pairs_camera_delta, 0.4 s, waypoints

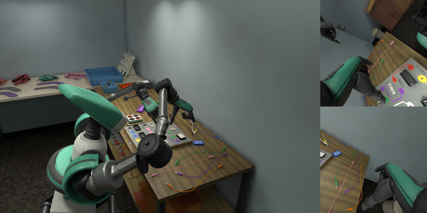R 111 73 1120, 0 91 41, 97 -9 21, 72, tips 15 -12 123, 15 106 124, 6 44 74, -10 40 66, -22 39 59. L -41 79 1394, 30 78 55, -41 -41 81, 72, tips 15 12 123, 15 -106 124, 6 -43 74, -10 -40 66, -22 -39 59. Base. Camera 1667, 0 -91 -41

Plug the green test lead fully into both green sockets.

R: position x=+0 y=+0 z=+0 grip=-1 thumb thumb_x=+0 thumb_y=+0 thumb_z=+0 index index_x=+0 index_y=+0 index_z=+0 middle middle_x=+0 middle_y=+0 middle_z=+0 ring ring_x=+0 ring_y=+0 ring_z=+0 little little_x=+0 little_y=+0 little_z=+0 | L: position x=+4 y=+17 z=+16 rotation rx=-0.3 ry=+7.2 rz=-1.8 grip=-1 thumb thumb_x=+0 thumb_y=+0 thumb_z=+0 index index_x=+0 index_y=+0 index_z=+0 middle middle_x=+0 middle_y=+0 middle_z=+0 ring ring_x=+0 ring_y=+0 ring_z=+0 little little_x=+0 little_y=+0 little_z=+0 | base forward=+0 left=+0 turn_left=+0.0
